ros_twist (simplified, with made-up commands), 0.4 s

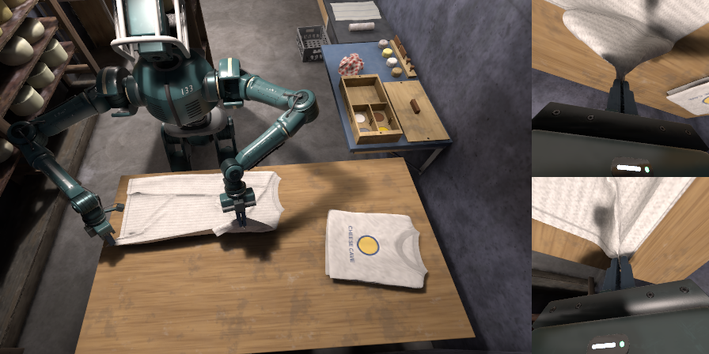R 513 -295 71, 32 0 -95, 67 71 22, 4. L 524 217 183, 47 5 -88, -19 98 -4, 2. Base. Camera 886 296 1060, -52 2 -85, 7 100 -3

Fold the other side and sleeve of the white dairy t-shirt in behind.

right_twist: {linear: {x: 0.000, y: 0.000, z: 0.000}, angular: {x: 0.00, y: 0.00, z: 0.00}}
right_gripper: {position: 0.006}
left_twist: {linear: {x: 0.000, y: 0.000, z: 0.000}, angular: {x: 0.00, y: 0.00, z: 0.00}}
left_gripper: {position: 0.000}
cmd_vel: {linear: {x: -0.064, y: 0.003}, angular: {z: 0.000}}
